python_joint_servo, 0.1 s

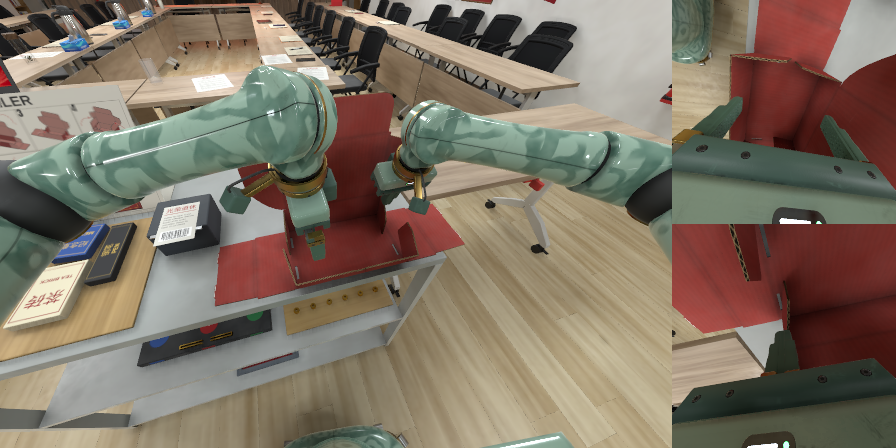R joints 102 45 -86 108 100 -95 84, 586 -180 86, 35 7 -93, -16 99 1, 0. L joints 102 13 -76 108 124 -130 57, 481 1 142, 23 -3 -97, 96 16 22, 110. Torso joints 188. Base. Head -8 48. Camera 212 -10 438, 66 -9 -75, -13 -99 0
right.servo_j([1.774, 0.777, -1.496, 1.885, 1.740, -1.658, 1.466])
right.gripper.move(0.000)
left.servo_j([1.788, 0.233, -1.319, 1.883, 2.172, -2.260, 0.995])
left.gripper.move(0.110)
torso.move(0.188)
base.move(0.000, 0.000, 0.000)
head.move(-0.133, 0.843)

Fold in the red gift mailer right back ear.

right.servo_j([1.757, 0.769, -1.504, 1.869, 1.725, -1.650, 1.457])
left.servo_j([1.936, 0.263, -1.473, 2.166, 2.155, -2.261, 1.269])
torso.move(0.187)
